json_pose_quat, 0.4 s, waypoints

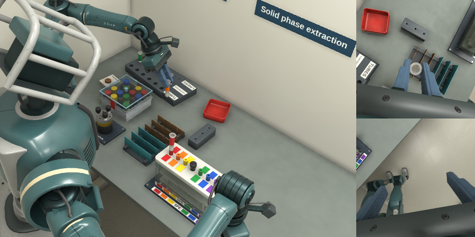R 381 -380 277, 0 0 -100, 0 -100 0, 110. L 459 290 230, 34 -31 -89, -69 -73 -1, 20. Base. Camera 59 -855 1188, 27 68 -68, 95 -32 6
{"right": {"position": [0.381, -0.380, 0.277], "rotation": [0.002, 1.000, 0.000, 0.001], "gripper": 0.110}, "left": {"position": [0.459, 0.290, 0.230], "rotation": [0.082, 0.903, -0.359, 0.219], "gripper": 0.020}, "base": [0.000, 0.000, 0.000]}

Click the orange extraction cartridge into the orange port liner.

{"left": {"position": [0.448, 0.135, 0.246], "rotation": [0.105, 0.869, -0.434, 0.212], "gripper": 0.000}}
